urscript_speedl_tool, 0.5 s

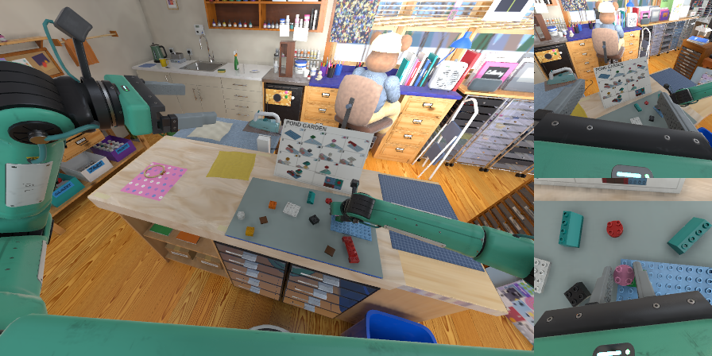R 296 634 448, 3 84 54, 100 0 -6, 31. L -145 144 356, 69 26 68, 66 17 -73, 110. Base. Camera 696, 0 70 71, 100 0 0

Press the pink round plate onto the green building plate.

speedl(in_tool([-0.021, 0.028, 0.005, 0.00, 0.00, 0.00]), a=5) # right
rq_move(255) # right
speedl(in_tool([0.000, -0.001, 0.001, 0.00, 0.00, 0.00]), a=5) # left
rq_move(0) # left
set_base([0.000, 0.000, 0.000])
